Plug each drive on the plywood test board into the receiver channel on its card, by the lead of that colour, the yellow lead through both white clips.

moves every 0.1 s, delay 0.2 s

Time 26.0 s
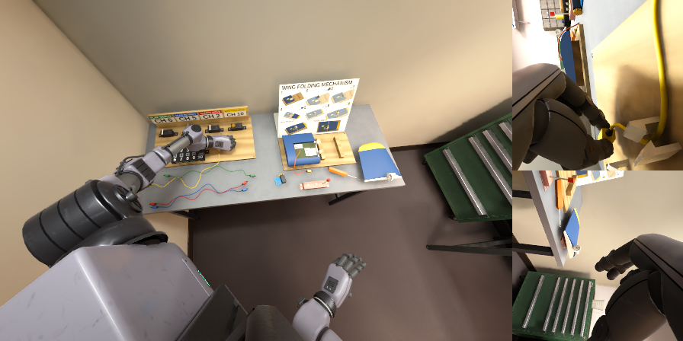C569 R582667221586551497513483598096t515488623i526605624m505606625r484606622l460602603e504634124 L471709379541560568412508546000t515464624i521443626m505455563r488457556l472460551e406632299 E546569

L493491518496497500500
L489495516497498501500
L489498511497499501500
L492499508
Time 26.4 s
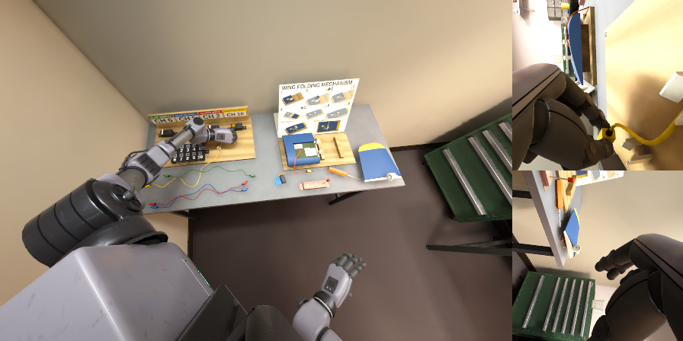C569 R582667221586551497513483598096t515488623i526605624m505606625r484606622l460602603e504634124 L470706385539564566410511543000t515464624i521443626m505455563r488457556l472460551e408630303 E546569

L495500504
L498501501500499500500
L500500500
hold
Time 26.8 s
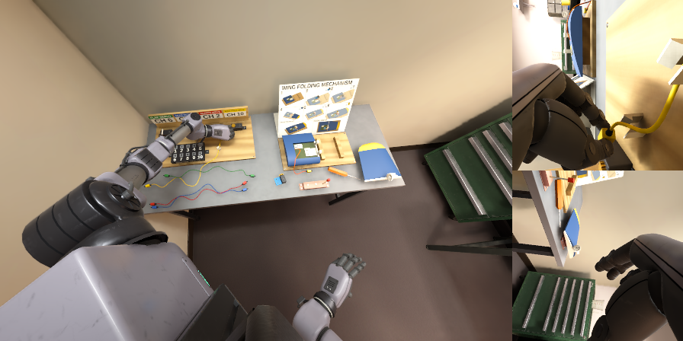C569 R582667221586551497513483598096t515488623i526605624m505606625r484606622l460602603e504634124 L467706388538565565410511542000t515464624i521443626m505455563r488457556l472460551e409629305 E546569

hold
L500502501499501501500t502490497
L500505500498503502500
L500508500501503502500
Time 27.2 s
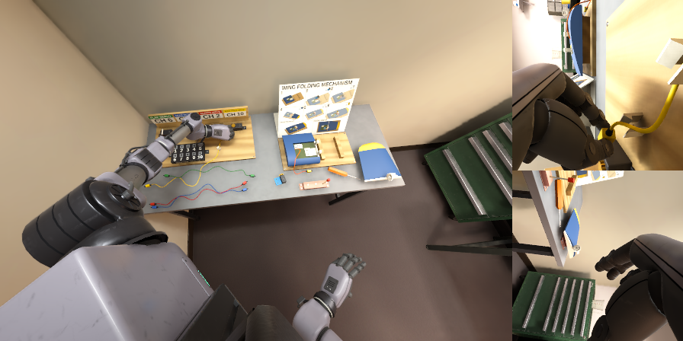C569 R582667221586551497513483598096t515488623i526605624m505606625r484606622l460602603e504634124 L467706388538565565410511541000t515464624i521443626m505455563r488457556l472460551e410629305 E546569

L499512500504502502500
L500512499506501502500
L501509499506500501500
L500504499
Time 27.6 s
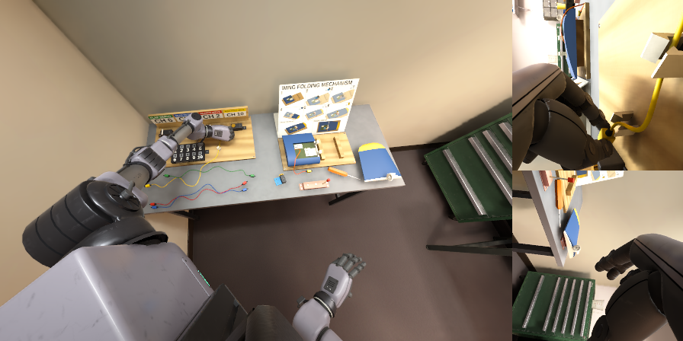C569 R582667221586551497513483598096t515488623i526605624m505606625r484606622l460602603e504634124 L467710388538565566411508545000t515464624i521443626m505455563r488457556l472460551e414630306 E546569

hold
hold
hold
L504500502500500499500
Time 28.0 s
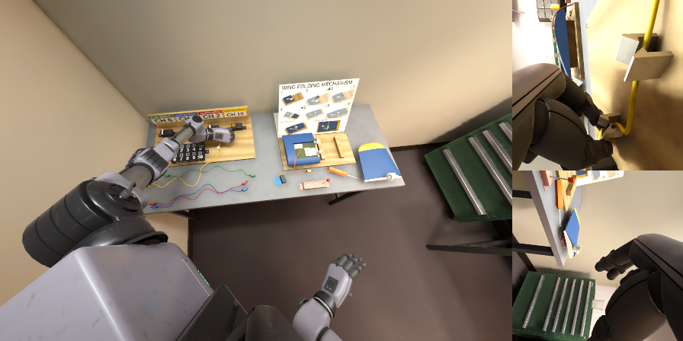C569 R582667221586551497513483598096t515488623i526605624m505606625r484606622l460602603e504634124 L467711388538562568411505545000t515464624i521443626m505455563r488457556l472460551e414631305 E546569

L509499504
L518498505499501499500
L523498504498502501500
L527497502496504502500
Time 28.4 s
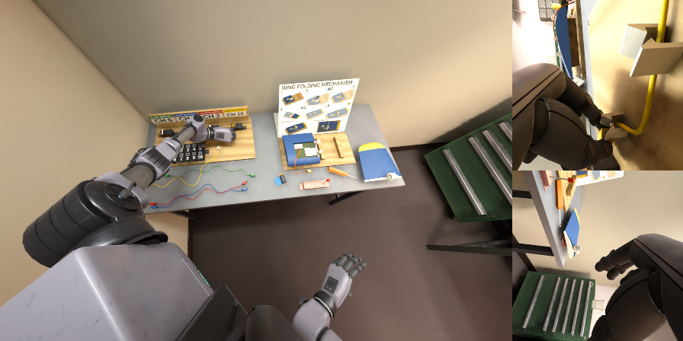C569 R582667221586551497513483598096t515488623i526605624m505606625r484606622l460602603e504634124 L470711389539562568411506545000t515464624i521443626m505455563r488457556l472460551e417631307 E546569

L528497499495507503500
L528498492495508502500
L528498484496508501500
L528500473498509500500
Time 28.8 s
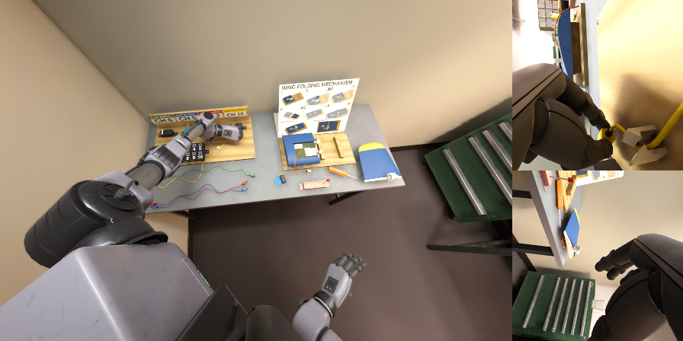C569 R582667221586551497513482598096t515488623i526605624m505606625r484606622l460602603e504634124 L483710388543568560416507553000t515464624i521443626m505455563r488457556l472460551e425632309 E546569

L529500466499510499500
L529500463500510498500i499510496
L529500462500510498500t503488496i499512495
L528500463500510498500t503486496i499514495
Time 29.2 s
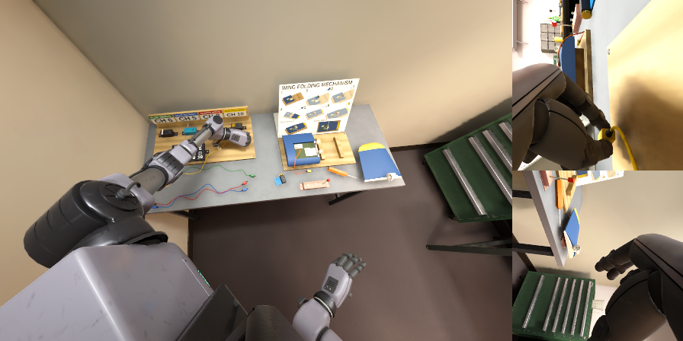C569 R582667221586551497513483598096t515488623i526605624m505606625r484606622l460602603e504634124 L496709374552567552424508564000t515464624i521443626m505455563r488457556l472460551e425637302 E546569

L528500464500510498500t504484495i499515494r500500499
L529500464500510498500t504482494i499516493m500499499
L529500464500510499500t504484495i499515494
L524499469499510501500t504490497i499510496
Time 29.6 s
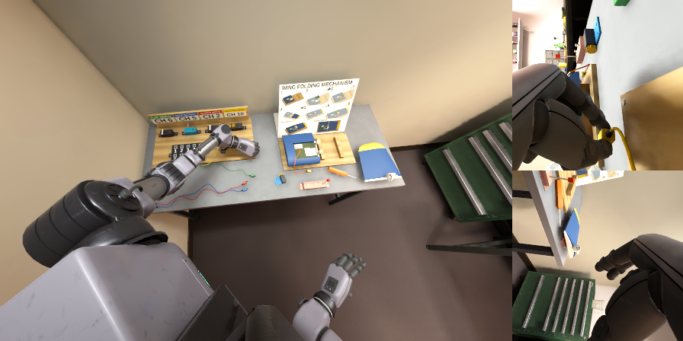C569 R582667221586551497513483598096t515488623i526605624m505606625r484606622l460602603e504634124 L506709360559566546433510573000t514464624i521444626m505455563r488457556l472460551e427642295 E546569

L517497479500509505500i499508497
L509494493500509510500m500501501r500500501
L502492502500509515500
L498491508501509518500i499510497
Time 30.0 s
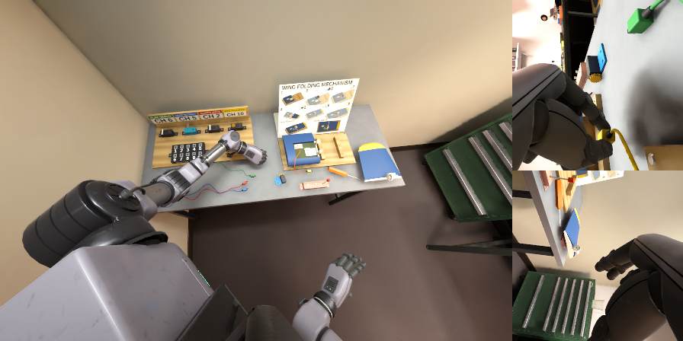C569 R582667221586551497513483598096t515488623i526605624m505606625r484606622l460602603e504634124 L514708351559572536444504583000t515464625i521443626m505455563r488457556l472460551e432644291 E546569

L496492508501508518500t503487496i499512496
L497492508501509519500t503486496i499514495
L496492509501509519500t503484495i499516494m500499499r500500499
L497492509501508518500t504483494i499517493
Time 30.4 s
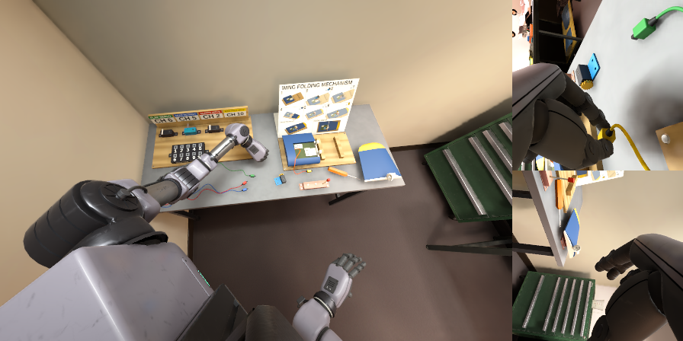C569 R582667221586551497513483598096t515488623i526605624m505606625r484606622l460602603e504634124 L512706353545583532454491588000t515464624i521443626m505456563r488457556l472460551e441643295 E546569

L497493508500508519500t504481493i498519492
L497493508500509519500
L498492508501509519500t504482493
L497493508501509518500
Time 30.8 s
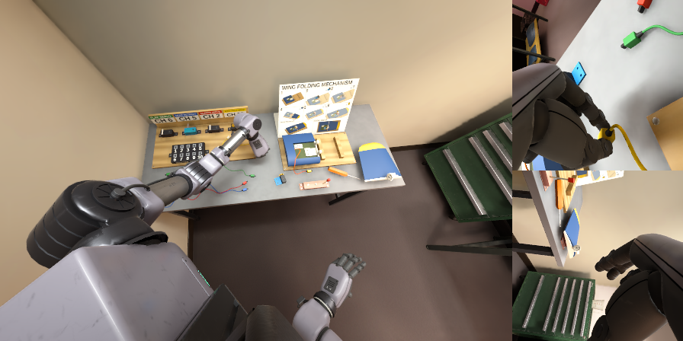C569 R582667221586551497513483598096t515488623i526605624m505606625r484606622l460602603e504634124 L509703357523593528471480594000t514463624i521443626m505455562r488457556l472460551e454640299 E546569

L497493507501509519500
L498493508501509519500
L498494507501508518500
L498495505501506514500
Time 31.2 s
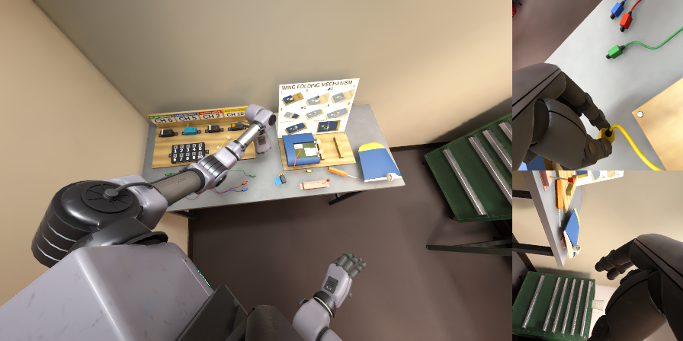C569 R582667221586551497513483598096t515488623i526605624m505606625r484606622l460602603e504634124 L507700360502596527489473596000t514463624i521443626m505455562r488457555l472460551e468634303 E546569

L498496504501505510500
Lt505485495i499517493
L500500501500501502500t504490497i499512495
L499501500500500501500t504492498i499510496
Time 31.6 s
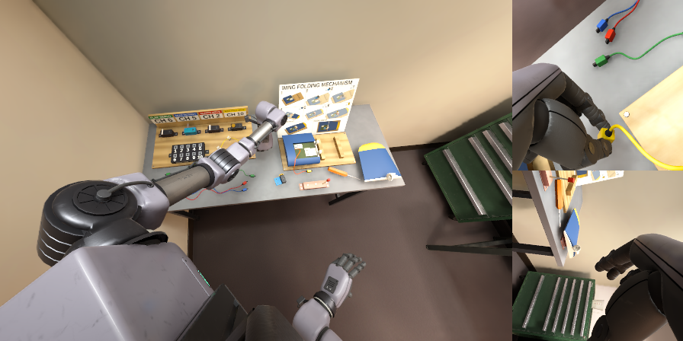C569 R582667221586551497513483598096t515488623i526605624m505606625r484606622l460602603e504634124 L506698362493596528498472596000t514463624i521443626m505455562r488457555l472460551e476629305 E546569

L500500500m500501501r500500501
hold
L499500499t503490497 B501500499
L496500499500499500500 B501501497
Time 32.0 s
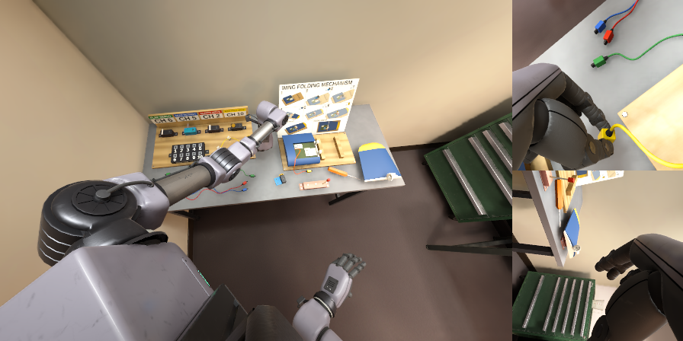C569 R582667221586551497513483598096t515488623i526605624m505606625r484606622l460602603e504634124 L506698362492596528498472596000t515465625i521443626m505455563r488457556l472460551e476628305 E546569

L494500499 B502501496
L491500499500498500500 B503502494
L490500498 B504502492
L488500498500498500500 B505502489
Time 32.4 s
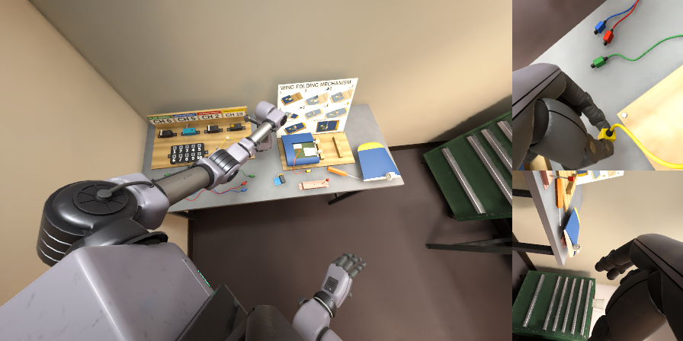C569 R582667220586551497514483597096t515488623i526605624m505606625r484606622l460602603e504634124 L505698362492596528497472596000t515464625i521443626m505456563r488457556l472460551e474630304 E546569

L485500496500498500500 B505503488
L484500496500497500500 B506503487
L481500496500497500500 B507504485
L480500495500496500500 B508504483
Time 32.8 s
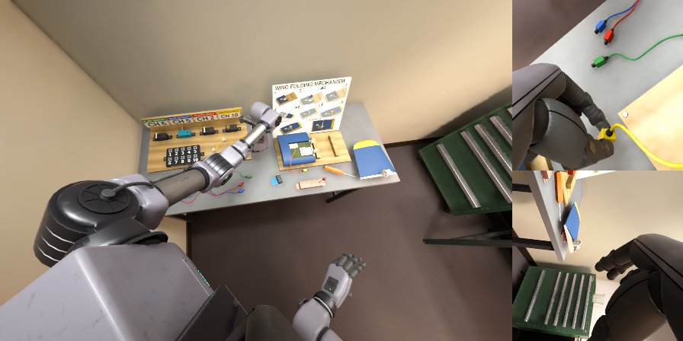C569 R578666219586551496515483597096t515488623i526605624m505606625r484606622l460602603e500633123 L496697359491596528494471596000t515464625i521443626m505456563r488457556l472460551e465633302 E546569

L479501494500496500500 B508504481
L476501493500496500500 B508504480
L476500492500496500500 B509505479
L474500492500496500500 B510505479
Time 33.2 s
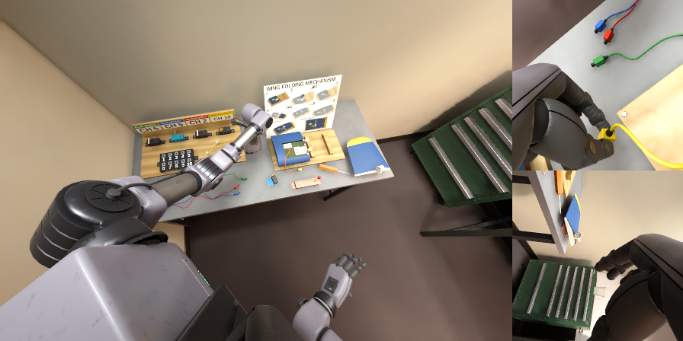C568 R581667219586551496515483597096t515488623i526605624m505606625r484606622l460602603e502634123 L490699357490595528489471595000t515464625i521443626m505456563r488457556l472460551e457639299 E546569

L473500492499495500500 B510505477
L473500490499495500500 B511505476
L472500489500495500500 B511506475
L471500489500495500500 B511506475
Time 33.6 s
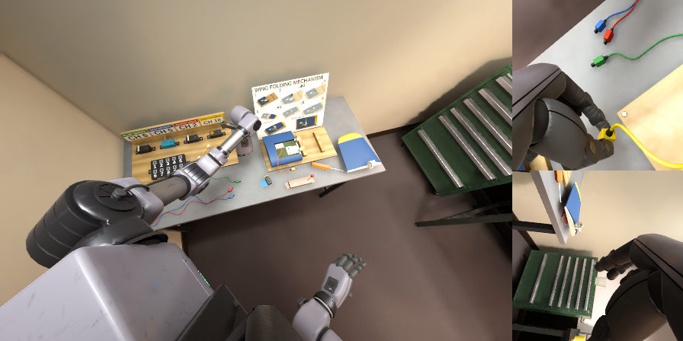C569 R581668219586551495517483597096t515488623i526605624m505606625r484606622l460602603e501635124 L481700355488596527485471595000t515464625i521443626m505456563r488457556l472460551e445643298 E546569

L470500488500495500500t502490497i499509497 B511506475
L471501487500495500500 B512506475
L472501487500495500500 B512506474
L472500487499495500500 B512506474
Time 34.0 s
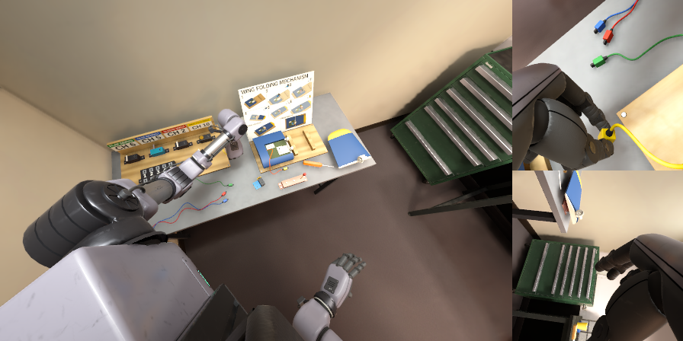C569 R580666218586551494517483597096t515488623i526605624m505606625r484606622l460602603e499633124 L468698350486595527478471593000t515464625i521443626m505456563r488457556l472460551e428642296 E546569

L472500486499495500500 B511505475
L473500485500495500500 B511505475
L474500485500495499500 B511505475
L475500486500495499500 B511506476
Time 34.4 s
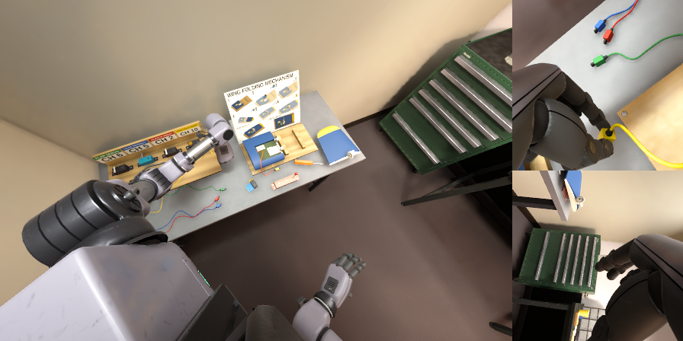C569 R581667218586551496515482597096t515488623i526605624m505606625r484606622l460602603e502634123 L457698343484595525471471591000t515464625i521443626m505456563r488457556l472460551e411638292 E546569

L475500486499495500500 B510506477
L476500485499496500500t502490497 B510505478
L478500485500496499500 B509505478
L480500486500496499500 B509505479
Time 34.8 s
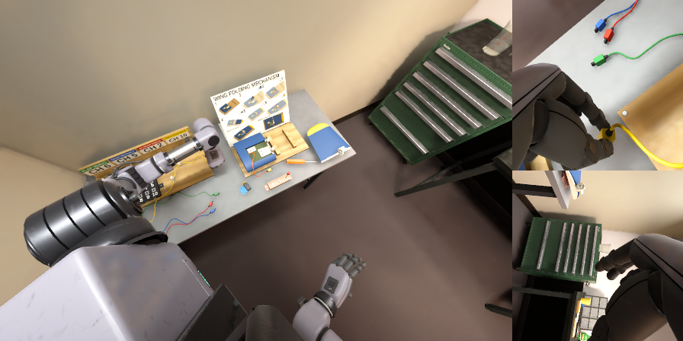C568 R584666215586551496515482597096t515488623i526605624m505606625r484606622l460602603e506633119 L448698332482595524464471589000t515464625i521443626m505456563r488457556l472460551e398629287 E546569

L481500488500496500500 B508504481
L482500488499496500500 B508504483
L485500488499497500500 B507504484
L485500489500497500500 B507504485
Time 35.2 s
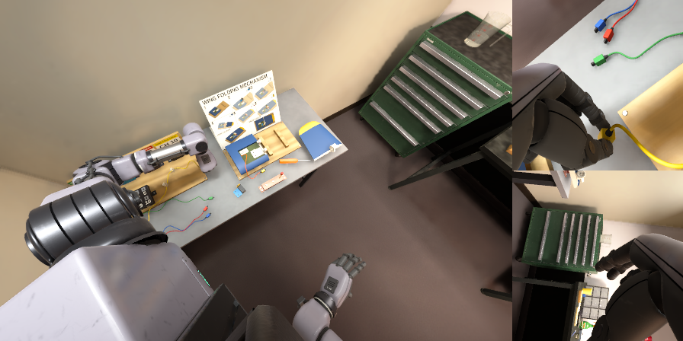C568 R579666221586551496515482597096t515488623i526605624m505606625r484606622l460602603e500633125 L436698333481595523459471587000t515464625i521443626m505456563r488457556l472460551e382618295 E546569

L487500490 B506503487
L489500492500498499500 B505502489
L491500493500498499500 B504502491
L493500494500498500500 B504502492
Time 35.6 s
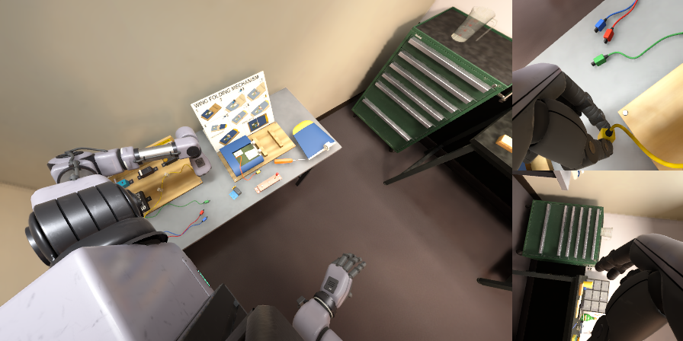C569 R578668223586551498513483598096t515488623i526605624m505606625r484606622l460602603e501635126 L427699329480596522455471584000t515464625i521443626m505456563r488457556l472460551e373609296 E546569

L495500496 B503501494
L497500497 B502501496
hold
hold
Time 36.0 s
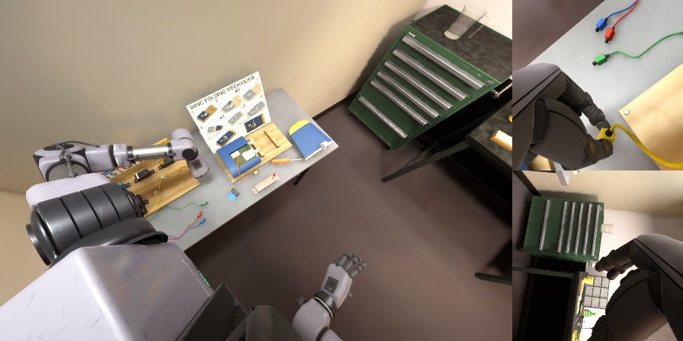C569 R578668224586551498512483598096t515488623i526605624m505606625r484606622l460602603e501635126 L424699326479595521453471583000t515464625i521443626m505456563r488457556l472460551e371604296 E546569

hold
L496498499500502502500
L491496499500505504500
L483492501500511507500
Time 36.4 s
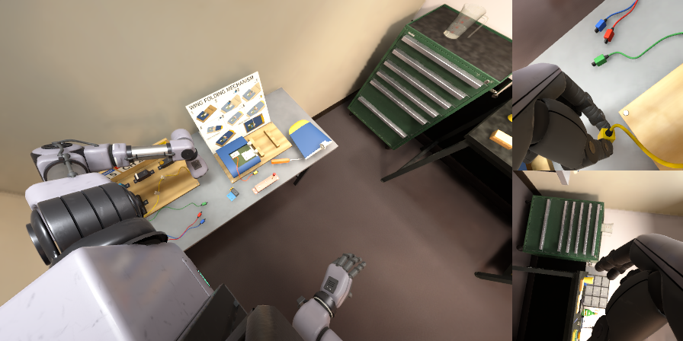C569 R578668224586551498512483598096t515488623i526605624m505606625r484606622l460602603e501635126 L423699326479595522454471584000t515464625i521443626m505456563r488457556l472460551e370604296 E546569

L476489502499515511500
L471487505499519514500
L469488507500521516500t502489496i499510496
L468492509500522516500t503487496i499512496
